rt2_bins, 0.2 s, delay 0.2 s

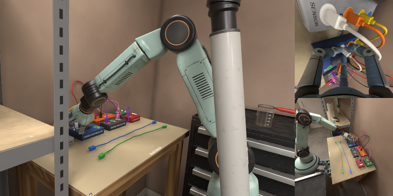R 582 62 49, 67 -21 -71, 64 -31 70, 20, tips 0 -13 144, 18 10 147, -18 10 147. Base. Camera -112 595 356, 53 -83 -19, -83 -55 8

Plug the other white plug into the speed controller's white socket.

0 129 126 137 136 150 128 196 128 125 129 128 128 128 128 127 128 128 128 128
